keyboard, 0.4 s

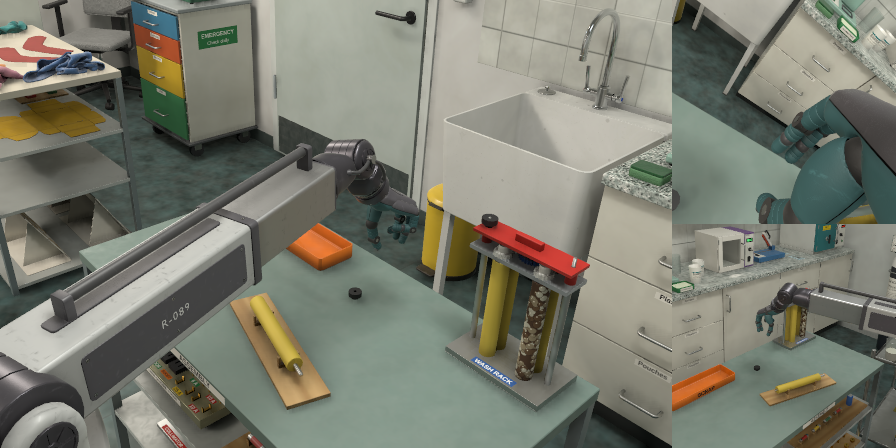R 114 658 1114, 0 100 1, 82 -1 57, 38, tips 15 21 122, 24 74 123, 7 74 123, -9 31 78, -18 32 69. Base. Camera 818, 1 49 87, 100 -2 0

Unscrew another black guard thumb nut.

> d51 r72 s32 e19
